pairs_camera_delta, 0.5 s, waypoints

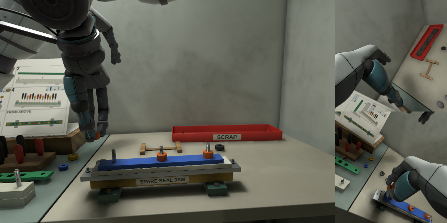R -155 38 411, 5 98 17, -3 -17 99, 12, tips 21 41 153, 34 71 154, 9 74 155. L -219 -176 640, 4 98 17, -53 16 -83, 119, tips 21 14 152, 30 -130 154, 6 -130 154. Base. Camera 242, -3 -98 -17

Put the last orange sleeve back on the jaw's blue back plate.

R: position x=+56 y=+5 z=-2 rotation rx=+0.2 ry=+0.1 rz=+0.1 grip=-11 thumb thumb_x=+1 thumb_y=+13 thumb_z=-3 index index_x=-1 index_y=-5 index_z=-1 middle middle_x=-1 middle_y=-6 middle_z=-2 | L: position x=+1 y=+0 z=+0 rotation rx=+0.1 ry=+0.0 rz=+0.1 | base forward=+0 left=+0 turn_left=+0.0
